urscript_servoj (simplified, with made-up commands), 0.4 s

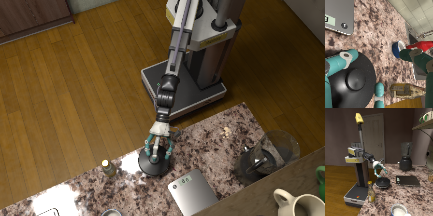R joints -52 88 115 5 -28 60, 575 681 127, 51 72 -47, 85 -37 36, 76, tips 0 -46 147, 39 23 146, -40 23 146. Torso joints 672. Camera 720 966 1268, -21 -38 -90, -90 44 3
servoj([-0.9018, 0.088, 0.115, 0.0944, -0.4894, 1.0434])
rq_move(119)
set_thumb([0.000, -0.046, 0.147])
set_index([0.039, 0.023, 0.146])
set_middle([-0.040, 0.023, 0.146])
set_torso([0.672])

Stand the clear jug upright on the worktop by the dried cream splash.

servoj([-0.9101, 0.094, 0.121, 0.5972, -0.5780, 0.9179])
rq_move(59)
set_thumb([0.000, -0.064, 0.147])
set_index([0.056, 0.032, 0.147])
set_middle([-0.056, 0.032, 0.147])
